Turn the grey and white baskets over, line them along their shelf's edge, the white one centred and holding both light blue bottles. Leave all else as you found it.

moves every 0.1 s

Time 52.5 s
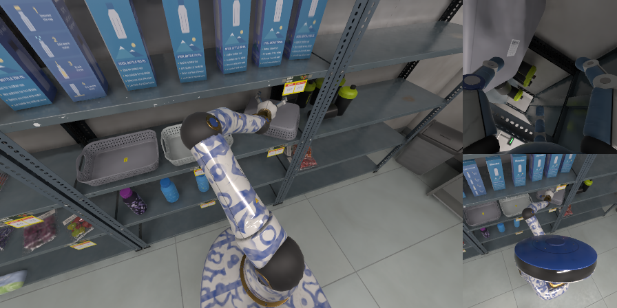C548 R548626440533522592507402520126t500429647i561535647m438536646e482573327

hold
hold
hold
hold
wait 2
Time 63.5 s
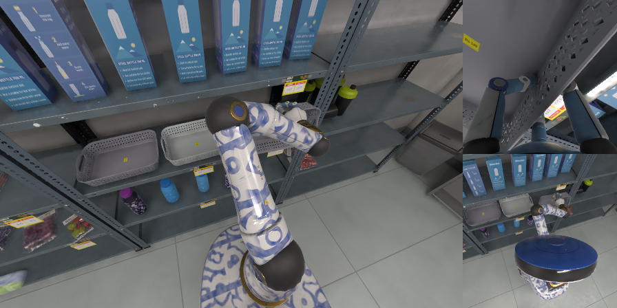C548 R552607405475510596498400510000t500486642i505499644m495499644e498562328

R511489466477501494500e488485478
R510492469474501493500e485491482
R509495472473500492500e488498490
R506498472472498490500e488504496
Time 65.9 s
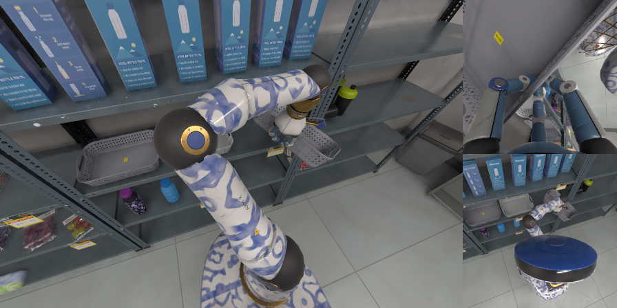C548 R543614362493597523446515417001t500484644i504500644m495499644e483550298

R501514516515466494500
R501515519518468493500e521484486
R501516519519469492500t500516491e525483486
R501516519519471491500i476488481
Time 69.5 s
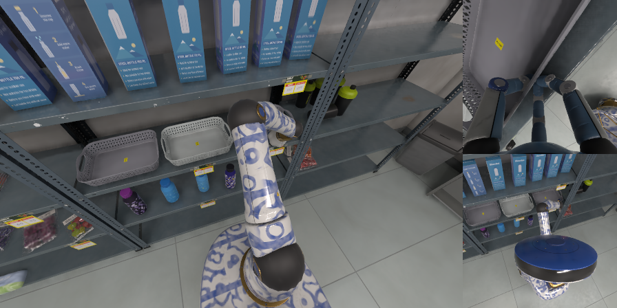C548 R551670416484583553528556422002t500483644i505500644m495500644e509572340

R501493496500501503500t500481502i521515502m479516502
R502491494t500478503i526518503m474518503
R502489495t500486502i521513503m479513503
R501488496i512507501
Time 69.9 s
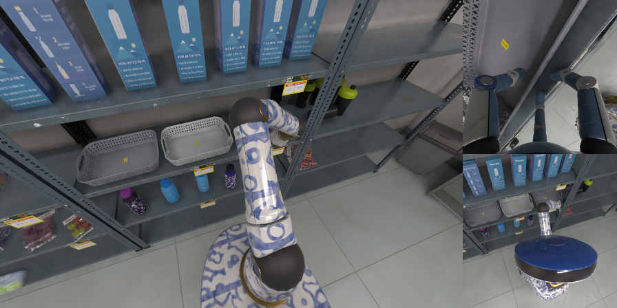C548 R552666415483583554526556422052t500463647i528516646m472516647e510569338

R501488497
R501483498m498501500
R501476497
R502469494501500501500
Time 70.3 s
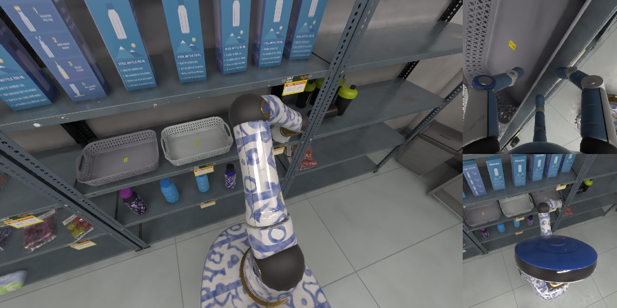C548 R553659413483583554526556422060t500462647i533519647m467519647e510565334

R502465493502499501500
R503465492504500502500
R503468492506500502500e502482482
R502475494505500502500
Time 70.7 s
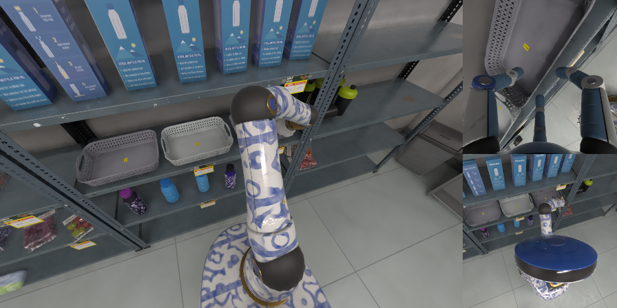C548 R554644410481579559525562425060t500462647i533519647m467519647e511556326

R501484496504500501500
R501492498502500501500
hold
hold
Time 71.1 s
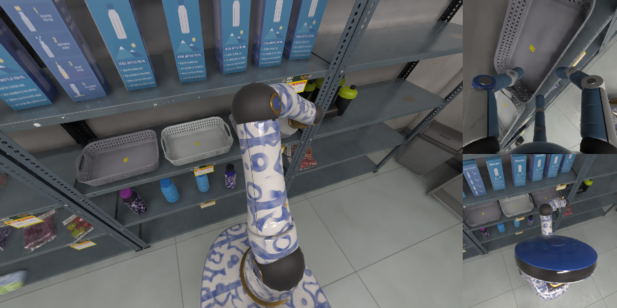C548 R554640409480576561524564427060t500462647i533519647m467519647e512553324

hold
R500499500
hold
R500499500e500505497
Re499509494
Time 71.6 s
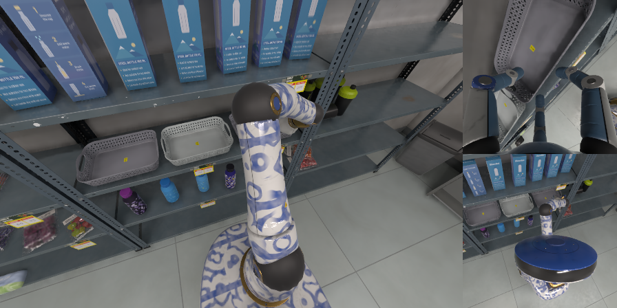C548 R554639409480576561524564427060t500462647i533519647m467519647e512553323

R500499500e499511492
Re500511492
Re500512493
R500500500e500511494
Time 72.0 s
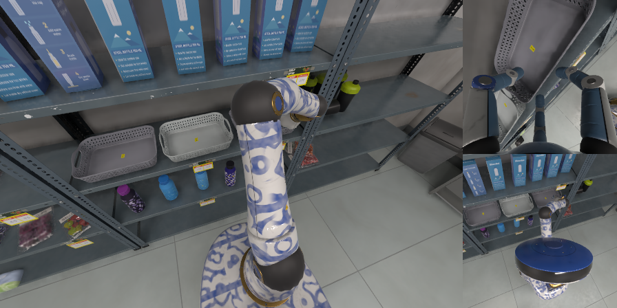C548 R554631409480577561524564427060t500462647i533519647m467519647e511550320

Re500509496
hold
hold
hold
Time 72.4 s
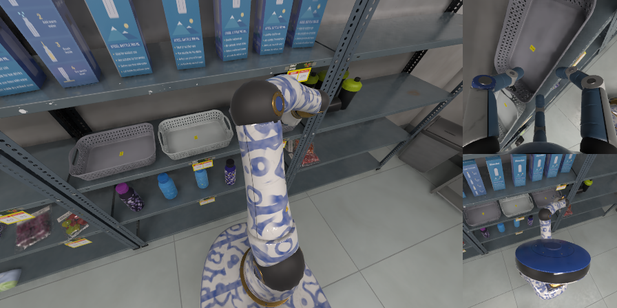C548 R554628409480577561524564427060t500462647i533519647m467519647e511550319

hold
hold
R498504497499504504500t500496500i504502500m496502500
R495509493498509509500t500490500i509505500m491505500
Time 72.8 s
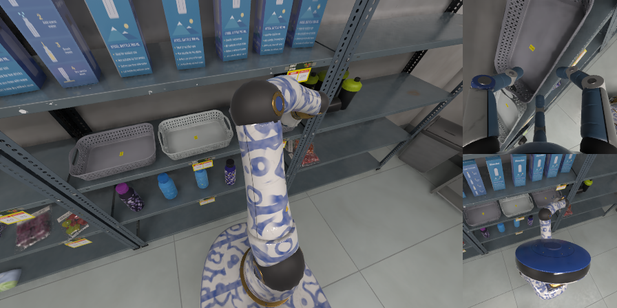C548 R553629408479576561518565426064t500460647i535520647m465520647e511550319

R491515487497517516500t500486500i513508500m487507500
R488521482495523523500t500483500i515509500m485509500
R485525478493527527500t500483500i516509500m484509500
R484527477492529529500t500484500i516509500m484509500
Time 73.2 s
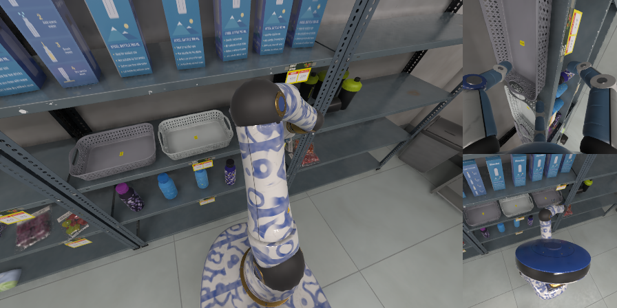C548 R548639401476573564470557423106t500439647i552530647m448530647e511548316

R484527476491529530500t500486500i513507499m487507499
R484528477491528531500t500490500e501503502
R484528478491527532500e501506507
R483530479490526532500i501501500
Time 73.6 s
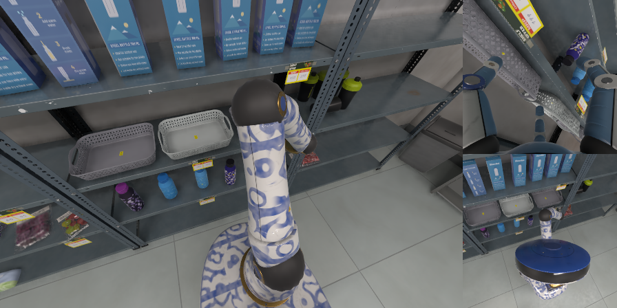C548 R540650391470568566421522442129t500427647i562536646m438536647e512548317

R482532481490525532500t500501500
R482534483490524533500
R482534483489523534500
R482535483488522535500
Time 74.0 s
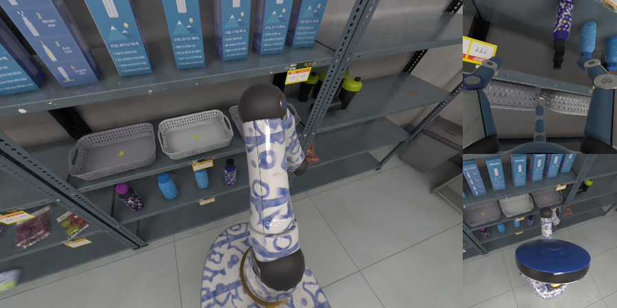C548 R532664384462562569408471475129t500428647i562536647m437536646e515555326

R481535484488521535500
R480534485487521534500e514532530
R477533488486522533500e511532526
R473533491485522533500e510532523
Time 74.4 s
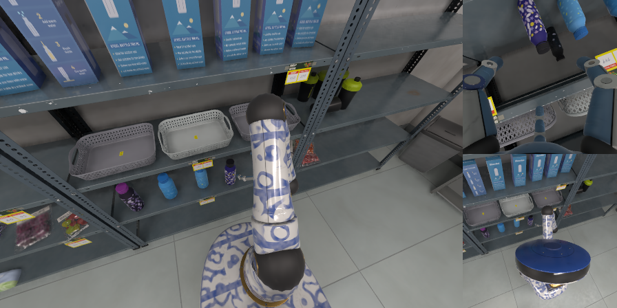C548 R522679378456554571432428513129t500428647i562536647m437536646e521567338

R470532494485523532500
R468531497485524532500
R466531498485524532500
R466532498485524532500
